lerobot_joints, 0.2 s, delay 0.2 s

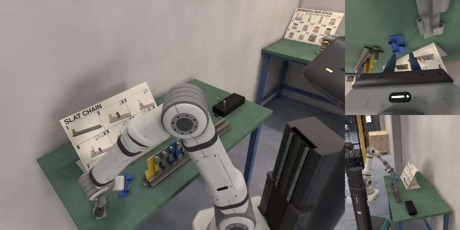R joints 17 15 124 -52 54 -55, 415 -254 64, -17 -61 -77, 96 -26 0, 36. Torso joints 382. Base. Camera 298 369 782, -15 -80 -58, -97 23 -6
{"j1.pos": 16.6, "j2.pos": 14.6, "j3.pos": 124.1, "j4.pos": -51.8, "j5.pos": 54.1, "j6.pos": -54.9, "grip.pos": 33, "t1.pos": 381.6, "forward.pos": 0.0, "left.pos": 0.0, "turn_left.pos": 0.0}

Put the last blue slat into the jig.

{"j1.pos": 17.9, "j2.pos": 15.8, "j3.pos": 124.6, "j4.pos": -53.7, "j5.pos": 52.4, "j6.pos": -53.8, "grip.pos": 33, "t1.pos": 381.6, "forward.pos": 0.1, "left.pos": 0.0, "turn_left.pos": 0.0}
